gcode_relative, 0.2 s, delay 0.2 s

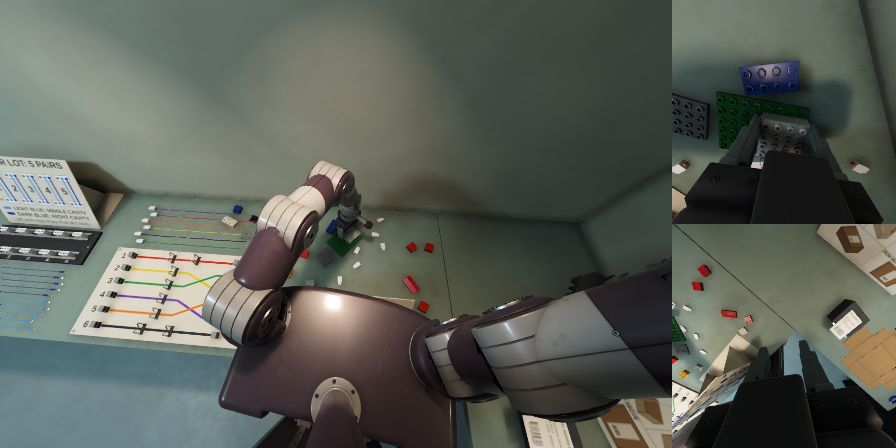R 192 -427 403, 0 -1 -100, -49 -87 1, 42. L 494 67 27, 0 0 -100, 83 -55 0, 62. Base. Head 12 60. Camera 7 12 926, 49 10 -87, 21 -98 0

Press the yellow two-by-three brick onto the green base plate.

T1 G91 G1 X0.4 Y0.0 Z-0.1
T2 G91 G1 X-0.2 Y0.1 Z0.0 A0.0 B0.0 C0.0 S74.4
